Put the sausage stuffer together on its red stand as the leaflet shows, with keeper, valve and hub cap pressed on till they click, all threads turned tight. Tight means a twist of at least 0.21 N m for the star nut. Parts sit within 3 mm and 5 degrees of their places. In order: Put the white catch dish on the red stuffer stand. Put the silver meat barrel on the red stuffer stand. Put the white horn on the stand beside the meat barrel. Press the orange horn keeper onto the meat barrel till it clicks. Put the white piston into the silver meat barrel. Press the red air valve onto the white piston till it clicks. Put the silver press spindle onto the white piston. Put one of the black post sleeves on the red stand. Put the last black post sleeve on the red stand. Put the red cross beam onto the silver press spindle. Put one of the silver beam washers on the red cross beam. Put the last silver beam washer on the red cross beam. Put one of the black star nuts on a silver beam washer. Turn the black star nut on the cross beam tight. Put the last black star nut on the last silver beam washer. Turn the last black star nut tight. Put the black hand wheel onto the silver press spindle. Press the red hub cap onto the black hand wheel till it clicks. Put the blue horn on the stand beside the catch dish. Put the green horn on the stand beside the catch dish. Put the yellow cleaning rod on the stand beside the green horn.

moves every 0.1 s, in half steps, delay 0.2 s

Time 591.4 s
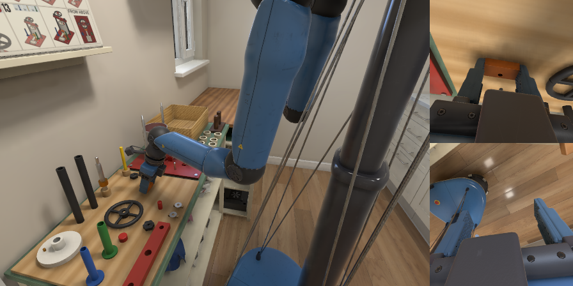C528 R564607532500600500553500585094e580573458 L436635416467594509476500403048e518573361

L505464511500500500490
L513462534
L522468559
L529468584
L536466600
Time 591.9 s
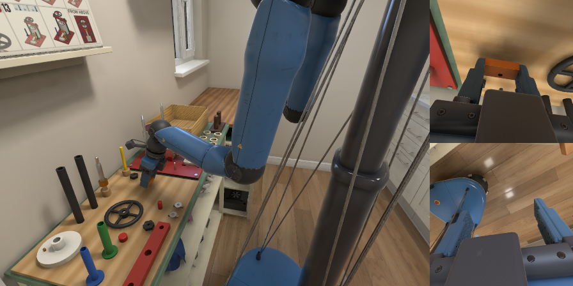C528 R564607532500600500553500585094e580573458 L437629419467594509476500403048e517573362

L538464611
L536462612
L531464608
L526466599
L519472585
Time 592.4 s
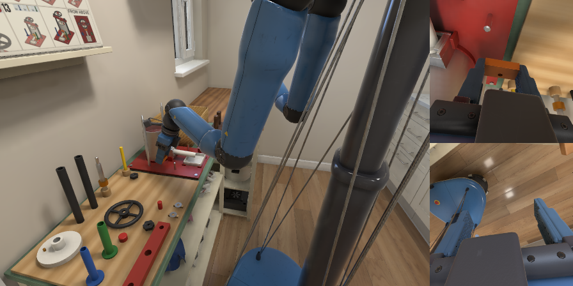C528 R564607532500600500553500585094e580573458 L446619446467594508476500403048e512570376

L513478570
L504486555
L500490538
L500496520
hold
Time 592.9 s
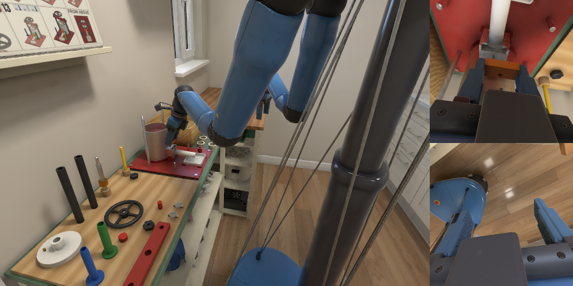C528 R564607532500600500553500585094e580573458 L451613468467594508476500403048e507564392

hold
hold
hold
hold
L498510500
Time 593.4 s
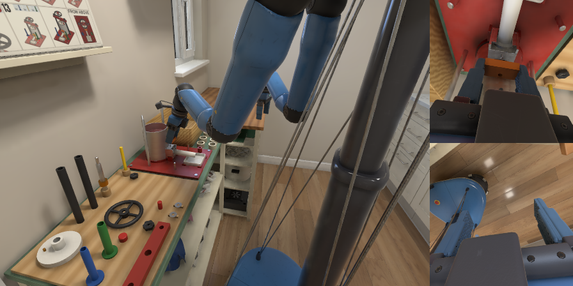C528 R564607532500600500553500585094e580573458 L451612470467594509476500403048e506562394

L498520500500498502500
L500522500
L500520500500500500500
L500516500
L500514500
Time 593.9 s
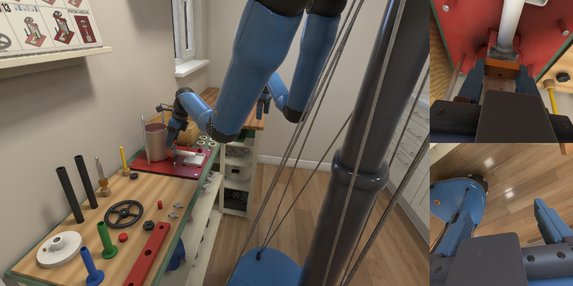C528 R564607532500600500553500585094e580573458 L450616470466594508477500403048e506562394

L500518500
L500530500
L500536500
L498528500
L498528500
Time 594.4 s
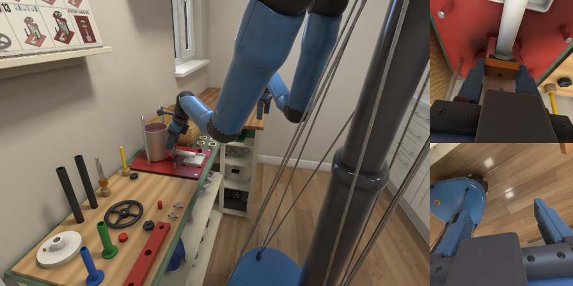C528 R565607532500600500553500585094e580573458 L451620470466594508477500403048e506562395

hold
hold
hold
L498514500
L498502500498500498511
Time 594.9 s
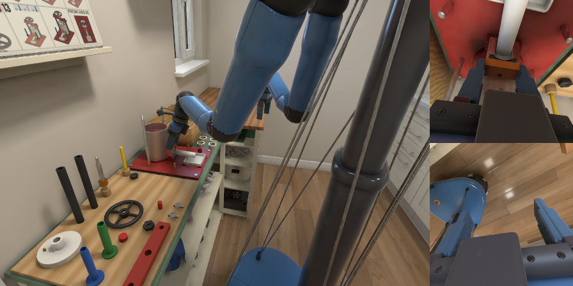C528 R565607532500600500553500585094e580573458 L451620470466594508477500403048e506562395

L500500500
hold
hold
hold
hold
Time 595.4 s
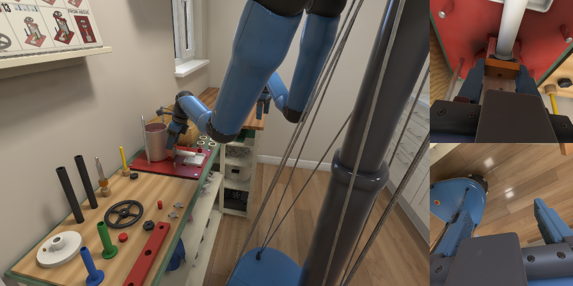C528 R564607532500600500553500585094e580573458 L450620471467594508477500403053e506562394

L500496500
L506480497
L511466489500500500483
L506472464
L494484439
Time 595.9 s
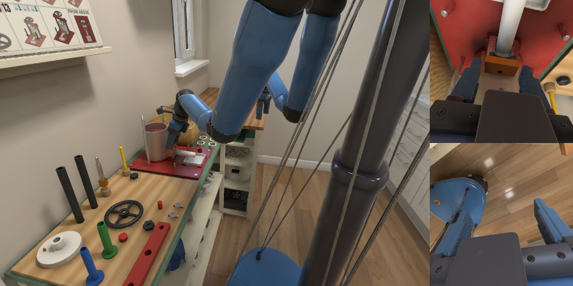C528 R564607532500600500553500585094e580573458 L451617470467594508477500403059e506563394

L481494412
L473500395
L466504384
L463504379
L461504377
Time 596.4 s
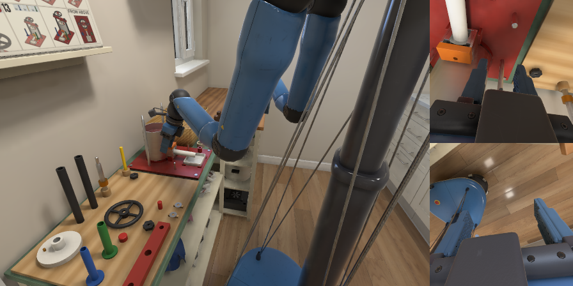C528 R564607532500600500553500585094e580573458 L447614449467594508477500403042e510569380

L461504379502494500500
L462504385508474497500
L463504395513452491500
L465504410517438490500
L468504422517434488500
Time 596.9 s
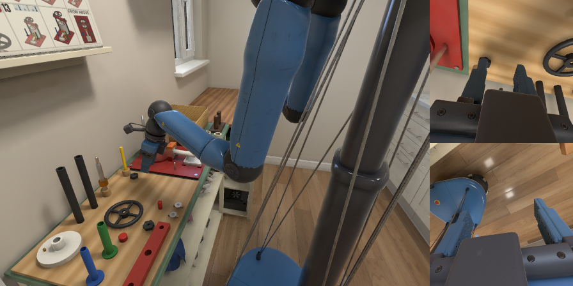C528 R564607532500600500553500585094e580573458 L437615416468594508490505401042e517573363

L473504431517432488500
L475502437517432490500
L476502441515432490500
L476502443515432490500
L475502447513432489500
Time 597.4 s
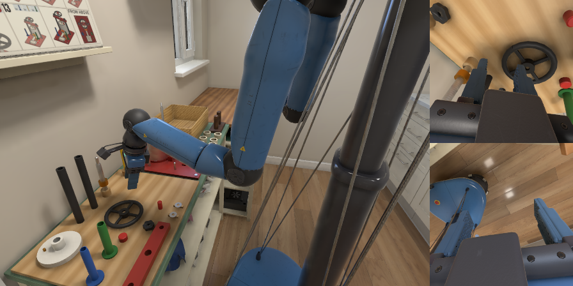C528 R564607532500600500553500585094e580573458 L429616396474596507551520416042e516573360

L477502449513432489500
L477502451513432489500
L477502451511430489500
L477502451511430489500
L477502453509432491500
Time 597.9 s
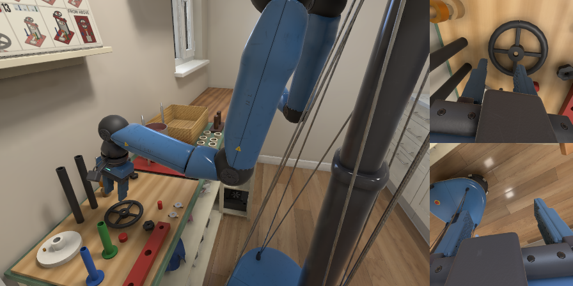C528 R564607532500600500553500585094e580573458 L422616382481598505593520468042e511572359

L477502453509432491500
L475502455507430491500
L473502455507430491500
L471502455507430493500
L471502455505430492500
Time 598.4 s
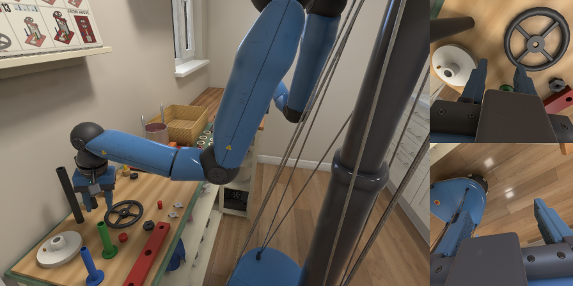C528 R564607532500600500553500585094e580573458 L415617369487599503593511534042e502570358

L471502455503430490500
L467502454503430492500
L464502456503430492500
L462504462503434492500
L461504466501440494500
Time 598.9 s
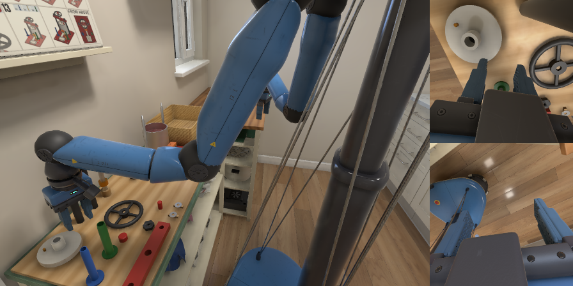C528 R564607532500600500553500585094e580573458 L407618357494600501552502585042e491567356

L463504474498448496500
L466502482500458496500
L475502491500468498500
L480504498498478498500
L490502501500488500500
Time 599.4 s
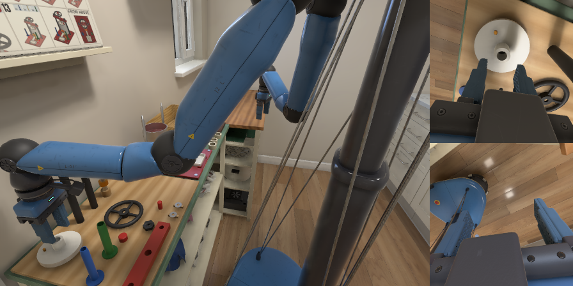C528 R564607532500600500553500585094e580573458 L397619349499600501505499600042e478560353

hold
hold
hold
L500514500500502500500
L500528502
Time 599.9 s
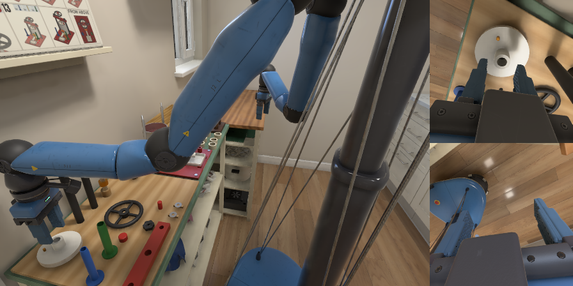C528 R564607532500600500553500585094e580573458 L395620349499600500497500600042e475558353

L500536502
L500538500
L500532500
L500522500
L502512500
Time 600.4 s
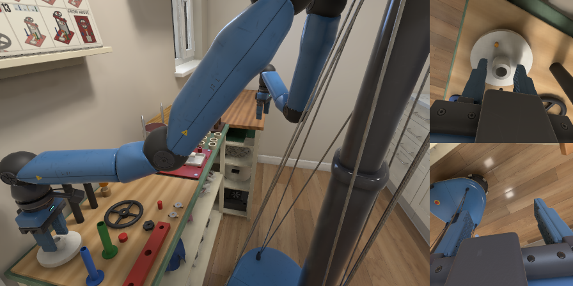C528 R564607532500600500553500585094e580573458 L395628349500600500497500600042e474558353

L500504500498500500460
L500500500498500500460
L500498500500500500460
hold
L502500498500500500467
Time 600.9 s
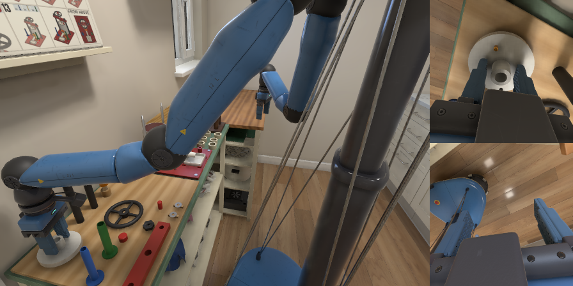C528 R564607532500600500553500585094e580573458 L395630350500600500498500600040e473557353

hold
L502496500
L504482500500502500500
L510466501500506502500
L531462513499512506500
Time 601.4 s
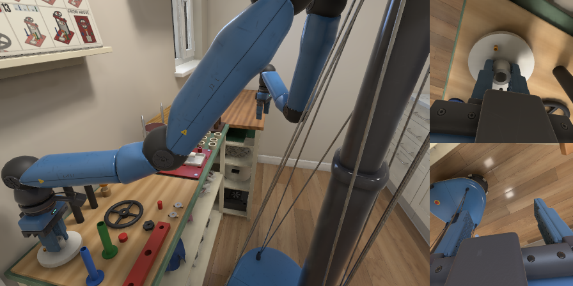C528 R564607532500600500553500585094e580573458 L395630349500600500498500600025e474557353

L553464528501518510500
L572464546501526512500
L582462565499532514500
L582462579499540514500
L579462589499546514500
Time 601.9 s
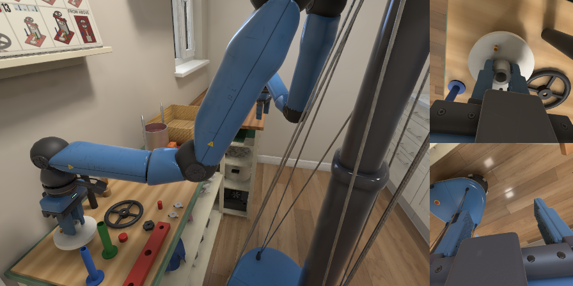C528 R564607532500600500553500585094e580573458 L410619359489599500518502598025e496568356

L574464594499550512500
L570464600499552510500
L565464604501554510500
L561464607501558508500
L557464611499560506500
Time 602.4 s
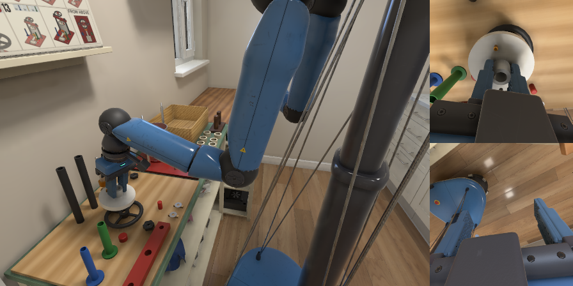C528 R564607532500600500553500585094e580573458 L428610382480598505556507583025e513573358

L552464614498562504500
L548464618498562504500
L542464619496560502500
L535466620494560499500
L529466622494560499500
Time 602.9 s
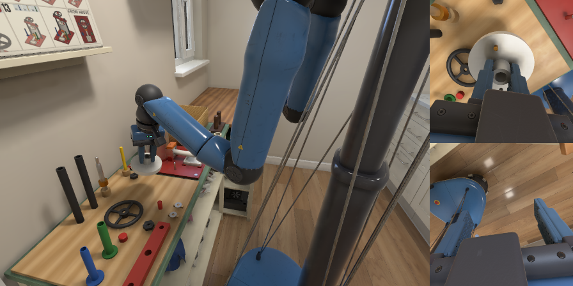C528 R564607532500600500553500585094e580573458 L443600412480597514591513540025e517573361

L519468625492558499500
L511468624490554499500
L499470623488552497500
L487472621488550497500
L472478610488548497500
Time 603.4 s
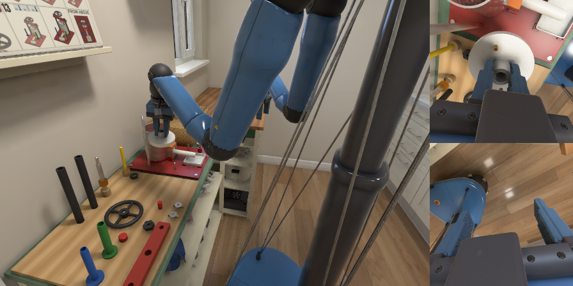C528 R564607532500600500553500585094e580573458 L448591449490599513598512482025e501565385

L462486594486544497500
L454494574487536495500
L452500553490528495500
L456504532492518495500
L468506517494512497500
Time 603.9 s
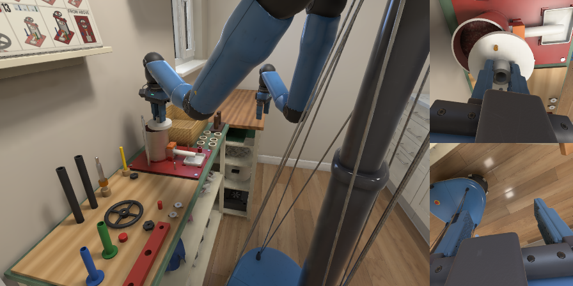C528 R564607532500600500553500585094e580573458 L439588471498600503585503448025e489549405

L481502506
L494500501500502500500
hold
hold
hold
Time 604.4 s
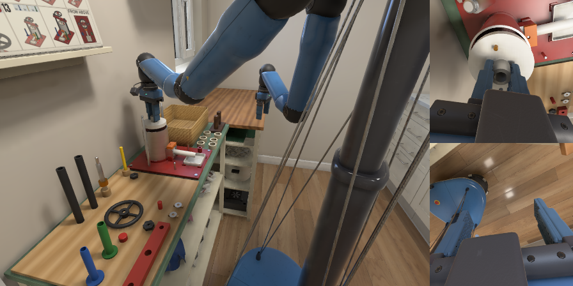C528 R564607532500600500553500585094e580573458 L434590474500600500581500441025e482539412

L498502500
L498508500502498500500
L498510502
L500510502
L500508500
L500508500
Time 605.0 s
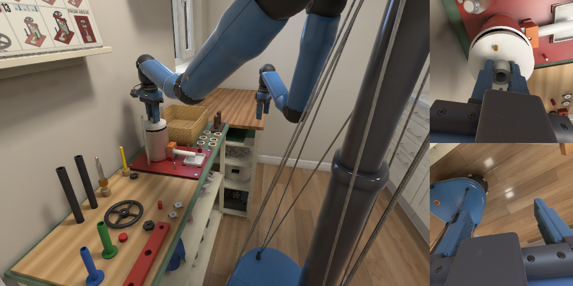C528 R564607532500600500553500585094e580573458 L433591475500600500581500442025e482539411

L500510498
L502510498
L502510500
L500510500
L500510500
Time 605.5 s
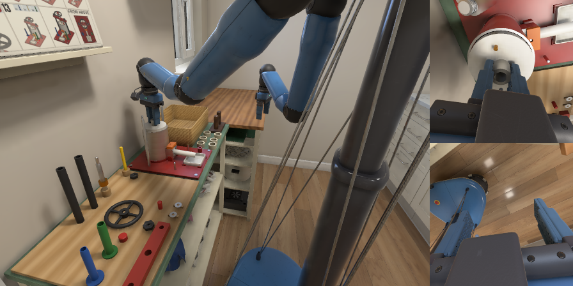C528 R564607532500600500553500585094e580573458 L433594475500600500581500442025e482540411

L500510498
L500508500
L500508500
L500510500
L502510498
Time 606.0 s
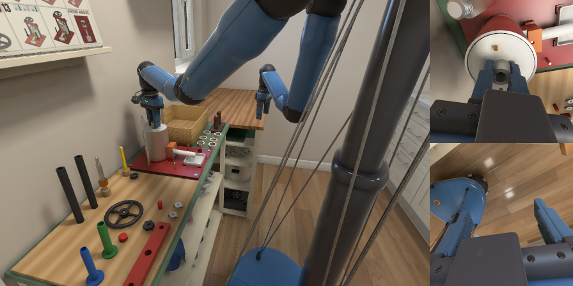C528 R564607532500600500553500585094e580573458 L433598475500600500581500442025e482540411

L502508500
L500510500
hold
L500502498
hold
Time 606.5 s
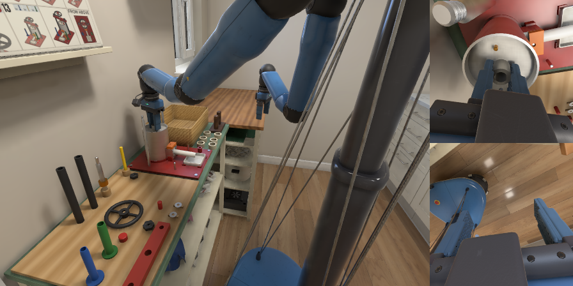C528 R564607532500600500553500585094e580573458 L433601475500600501581500442025e482540411

hold
L500500500
L498500500500500500513
hold
hold
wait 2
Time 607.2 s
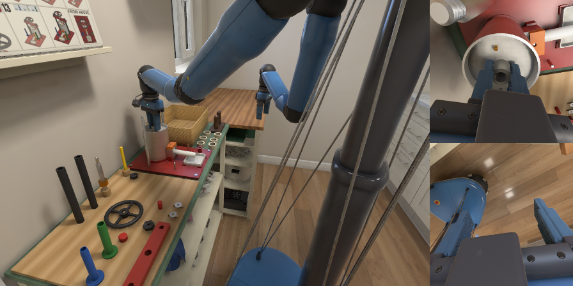C528 R564607532500600500553500585094e580573458 L433601475500600501581500442028e482539411

hold
L500496500
L500478500
L500460498
L505456492502498502500
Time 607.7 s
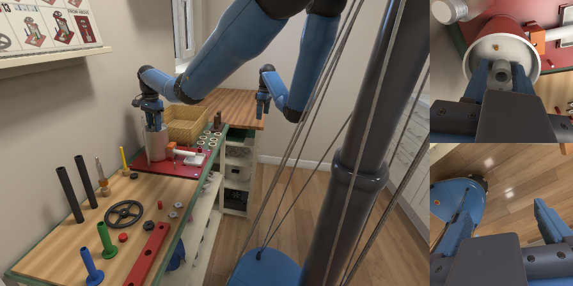C528 R564607532500600500553500585094e580573458 L433600475500600500581500442038e482539411

L512462485504496502493
L524480466508492505500
L534498443510490505500
L541512420510486505500
L540520406508484505500
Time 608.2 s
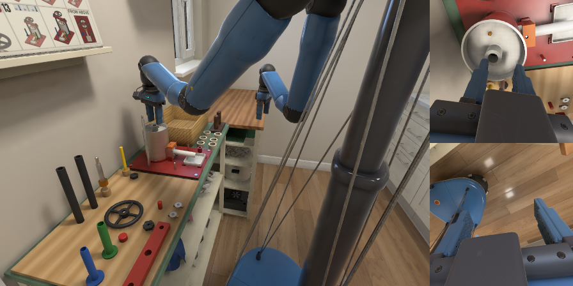C528 R564607532500600500553500585094e580573458 L437592469497600505584506446036e486546407

L539530398504482502500
L536536393502482500500
L530540391500482500500
L526542390498482500500
L522544390494484497500
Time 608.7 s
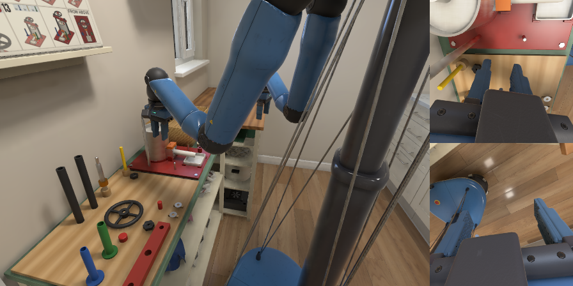C528 R564607532500600500553500585094e580573458 L447598443492599510591511460031e501565384

L520546389492486495500
L516546389493488493500
L512546391493490493500
L509544400495490493500
L508540410494492495500
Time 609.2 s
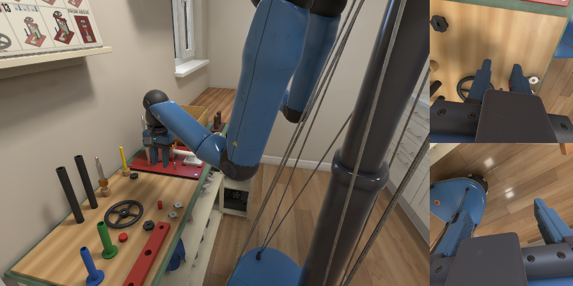C528 R564607532500600500553500585094e580573458 L452610413495600504596506472031e515572364

L506534424494496495500
L504530440496498496500
L503526456498498498500
L501518470498498500500
L502510484
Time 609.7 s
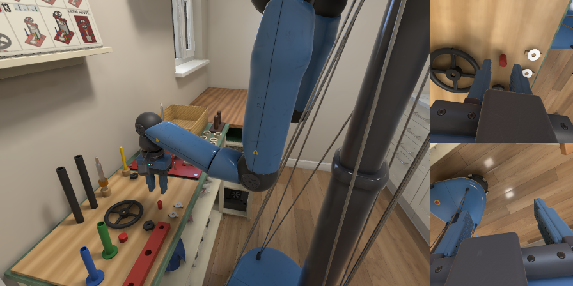C528 R564607532500600500553500585094e580573458 L453620391500600501597501477031e524574356

hold
hold
hold
hold
L500512500500500498500
L500528500
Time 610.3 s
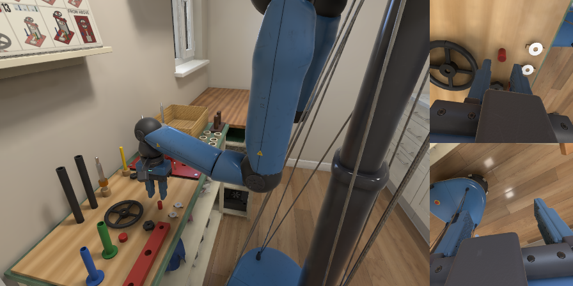C528 R564607532500600500553500585094e580573458 L454622389499600500597501477031e526574355

L500536500
L500536500
L500530500
L500522500
L502512500
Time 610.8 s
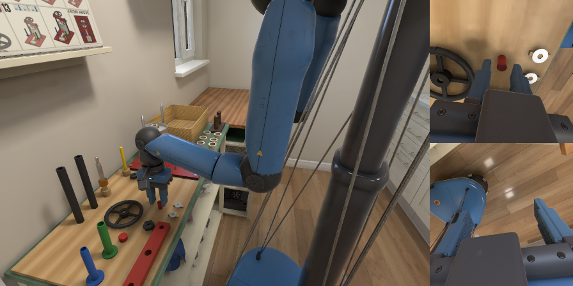C528 R564607532500600500553500585094e580573458 L454630389500600500597500477031e526574355

L500504500500500500469
hold
hold
hold
hold
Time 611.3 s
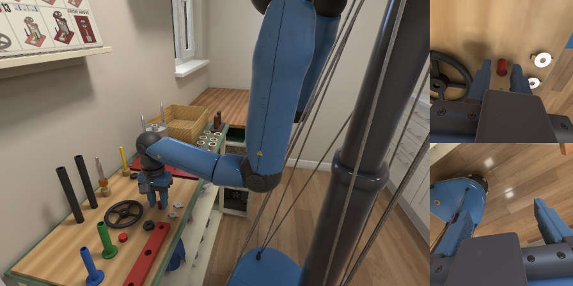C528 R564607532500600500553500585094e580573458 L454633389500600500597500477024e526574355

hold
L500496500
L500478504500500502500
L499460510
L495450532502500504500
L488444559503500506500
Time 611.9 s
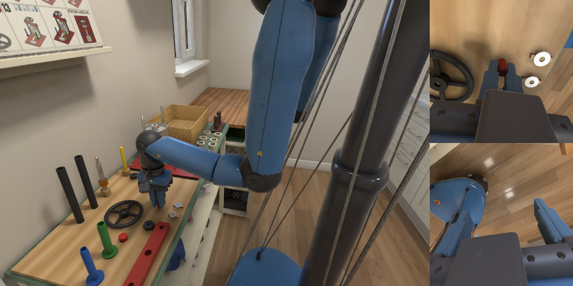C528 R564607532500600500553500585094e580573458 L453631389500600500597500477013e526574355

L483438583505500507500
L479436598507500507500
L478436608507500507500
L478438612508500505500
L478440614
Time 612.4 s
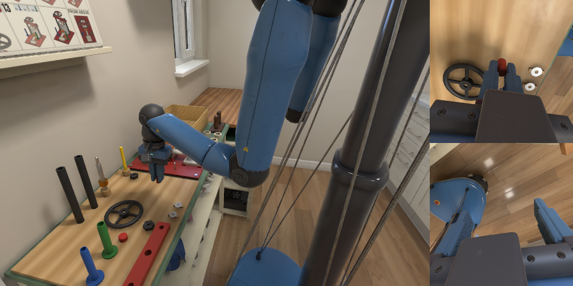C528 R564607532500600500553500585094e580573458 L450615406494600504597507478013e518573360

L480442614506500501500
L478444614504500498500
L478448614500500496500
L478452616498500496500
L478456616497502494500
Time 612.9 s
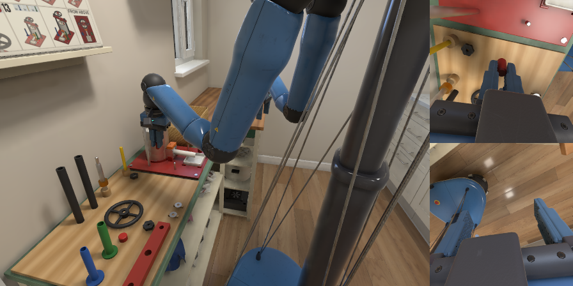C528 R564607532500600500553500585094e580573458 L443597441492599508597509478013e498564385

L476464610495502493500
L477472604494500495500
L478484590496500496500
L480494572496500496500
L487504551
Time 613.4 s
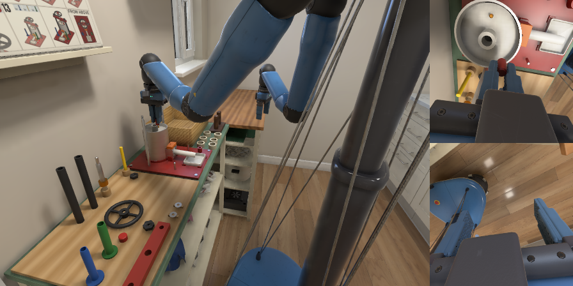C528 R564607532500600500553500585094e580573458 L438588469498600503597503477013e487548405

L490510535498500500500
L492510517
hold
hold
hold
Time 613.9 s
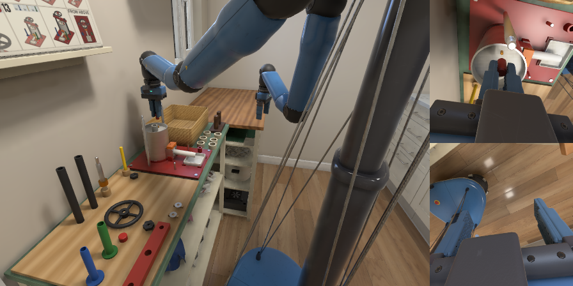C528 R564607532500600500553500585094e580573458 L435589482500600500597500477013e481532417

hold
hold
L500498498
hold
L500500498
hold
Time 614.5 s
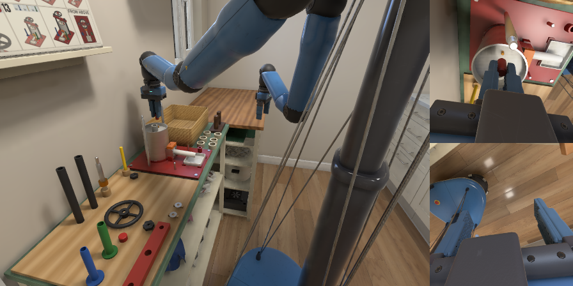C528 R564607532500600500553500585094e580573458 L434589482500600500597500477013e481532417

hold
L502508500
L502520500
L502526498
L502528498
L500526500
